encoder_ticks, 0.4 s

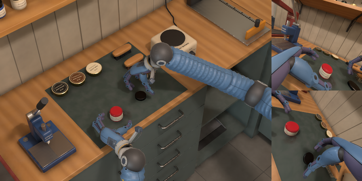R joints 79 15 -46 89 48 -98 27, 844 8 53, -10 -4 -99, 91 40 -10, 82, tips 15 -7 142, 23 90 142, 6 90 142, -9 31 71. L joints 39 32 -18 125 14 -64 100, 786 190 55, 64 -68 -36, -76 -64 -13, 93, tips 15 12 141, 24 -96 142, 6 -95 142, -9 -32 71. Torso joints 219. Camera -108 805 1449, 52 -41 -75, -64 -77 -2
2949,2223,1520,3058,2592,934,2360,82,15,-7,142,23,90,142,6,90,142,-9,31,71,2489,2415,1839,3469,2211,1319,3184,93,15,12,141,24,-96,142,6,-95,142,-9,-32,71,219

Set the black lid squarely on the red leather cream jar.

2943,2228,1523,3060,2607,945,2328,82,15,-7,142,23,90,142,6,89,142,-9,31,71,2491,2402,1830,3457,2198,1325,3182,90,15,10,143,24,-92,142,6,-92,142,-9,-32,70,219
